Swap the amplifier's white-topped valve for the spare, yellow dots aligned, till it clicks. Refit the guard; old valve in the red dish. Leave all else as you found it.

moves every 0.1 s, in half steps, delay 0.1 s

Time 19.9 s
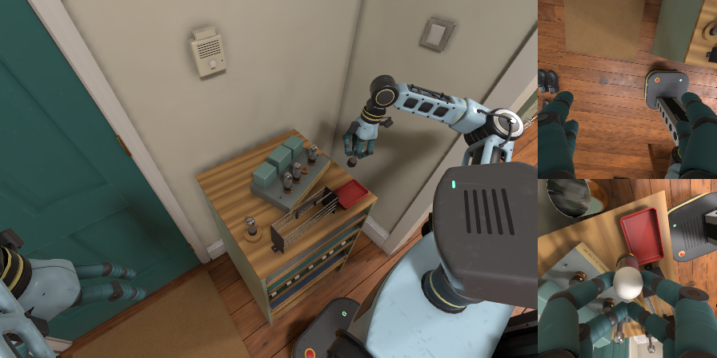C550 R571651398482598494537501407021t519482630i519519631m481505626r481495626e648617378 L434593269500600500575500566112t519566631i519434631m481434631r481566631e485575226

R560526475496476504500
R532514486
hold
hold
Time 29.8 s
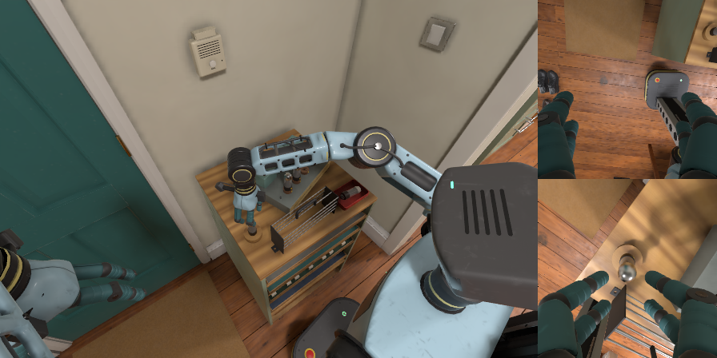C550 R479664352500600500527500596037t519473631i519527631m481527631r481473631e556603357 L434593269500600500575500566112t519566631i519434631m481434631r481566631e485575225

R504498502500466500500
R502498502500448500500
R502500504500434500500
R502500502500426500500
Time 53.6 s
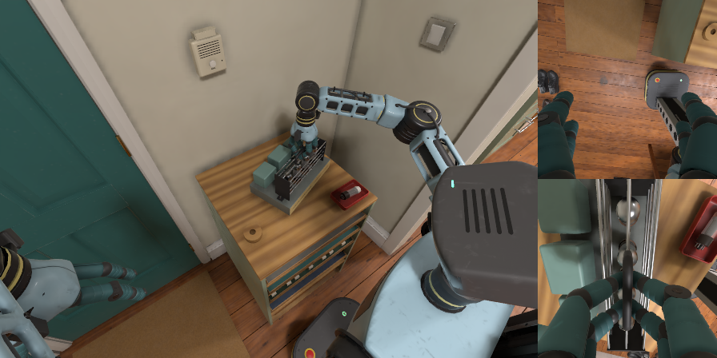C550 R523654408499600500581500442000t518495631i519506631m481505631r481494631e597610388 L434593269500600500575500566112t519566631i519434631m481434631r481566631e485575225

Rt500477500i500523500m500523500r500476500
Rt500470500i500529500m500530500r500470500
Rr500478500
Rr500488500
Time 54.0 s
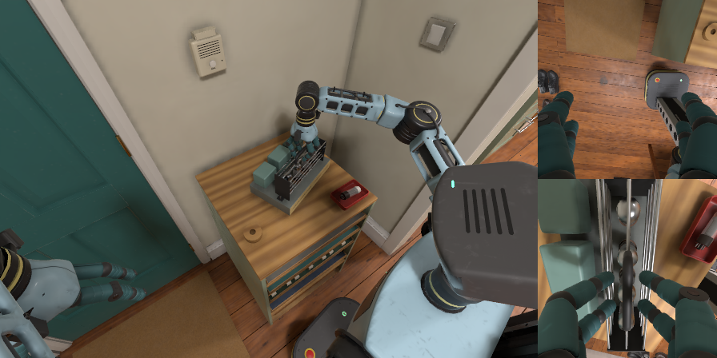C550 R523654408499600500581500442044t518469631i519529632m481529632r481470631e597610388 L434593269500600500575500566112t519566631i519434631m481434631r481566631e485575225

hold
hold
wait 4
R502498498
R502490498
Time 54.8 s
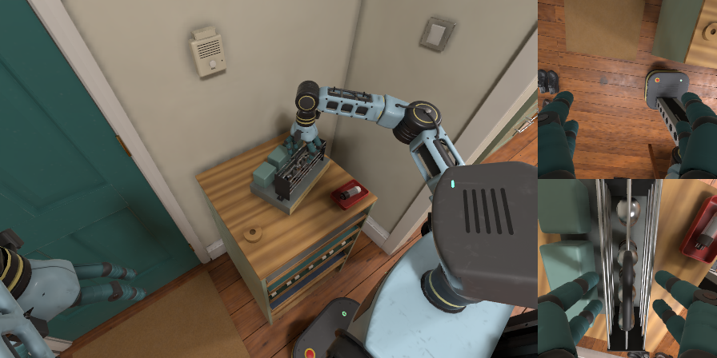C550 R523654408499600500581500442059t518462631i519537631m481538631r481462631e597610388 L434593269500600500575500566112t519566631i519434631m481434631r481566631e485575225

R502476498
R504452496
R506424492
R512406474e496458484
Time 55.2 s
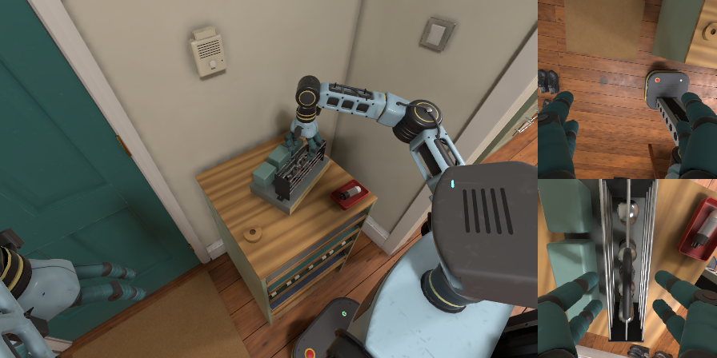C550 R524647408499600500581501441059t518462631i519537631m481538631r481462631e596608387 L434593269500600500575500566112t519566631i519434631m481434631r481566631e485575225

R522400450e508454484
R527410434e518458486
R529428432
R523452446
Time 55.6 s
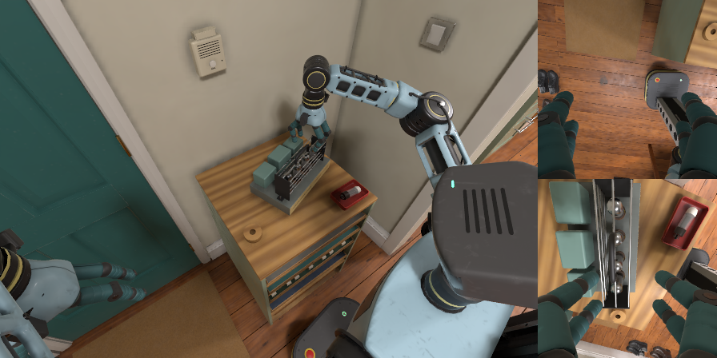C550 R528629396499600500581501442059t518462631i519537631m481538631r481462631e599600384 L434593269500600500575500566112t519566631i519434631m481434631r481566631e485574225

R516476470
hold
hold
hold
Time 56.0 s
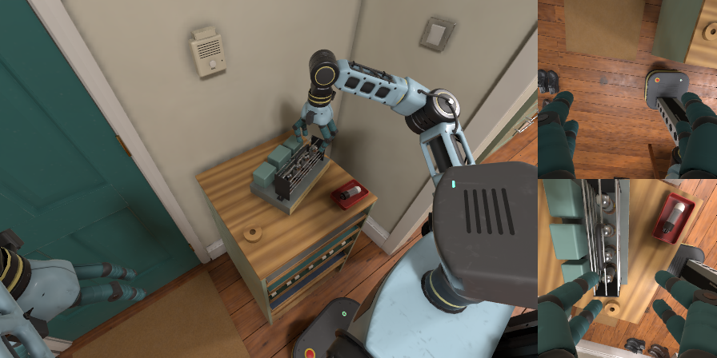C550 R529628394499600500581501442059t518462631i519537631m481538631r481462631e601599384 L434593269500600500575500566112t519566631i519434631m481434631r481566631e485574225

hold
hold
hold
hold
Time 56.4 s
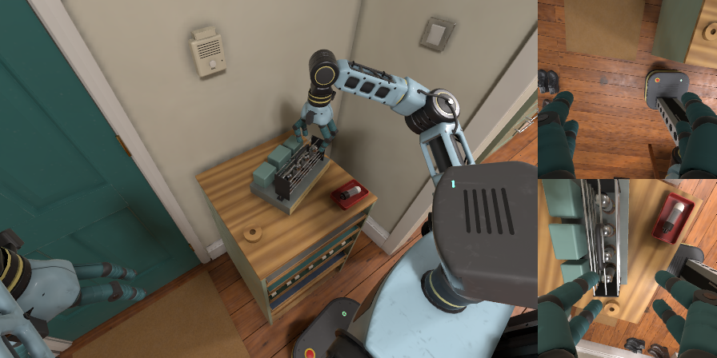C550 R529628394499600500581500442059t518462631i519537631m481538631r481462631e601599384 L434593269500600500575500566112t519566631i519434631m481434631r481566631e485574225

hold
hold
hold
hold
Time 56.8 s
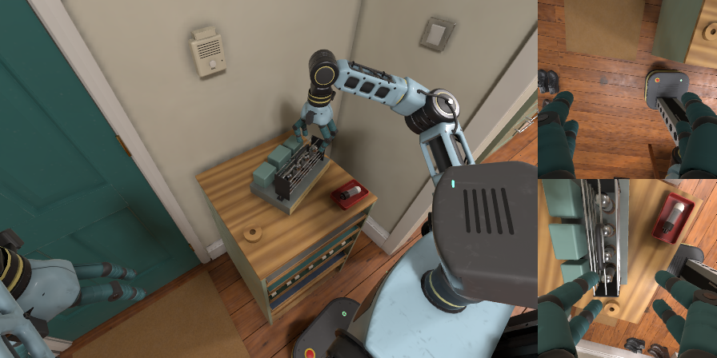C550 R529628394499600500581500442059t518462631i519537631m481538631r481462631e601599384 L434593269500600500575500566112t519566631i519434631m481434631r481566631e485574225

done
